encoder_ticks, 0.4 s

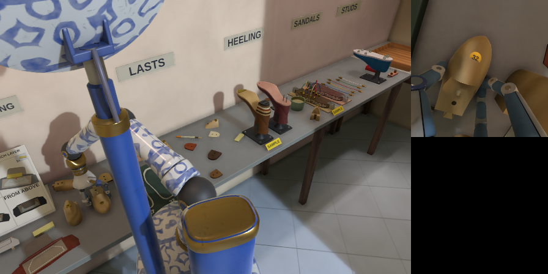R joints -32 62 20 71 -13 60 -55, 427 386 22, -20 -5 -98, -28 96 1, 44, tips 0 -69 145, 5 9 145, -6 8 146. Torso joints 536. Base. Camera -470 94 922, 78 -19 -59, -27 -96 -5
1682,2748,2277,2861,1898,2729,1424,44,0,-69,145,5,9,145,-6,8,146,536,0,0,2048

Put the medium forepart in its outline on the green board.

1684,2734,2279,2863,1900,2740,1425,29,0,-32,144,-21,-12,122,20,-11,122,536,0,0,2048
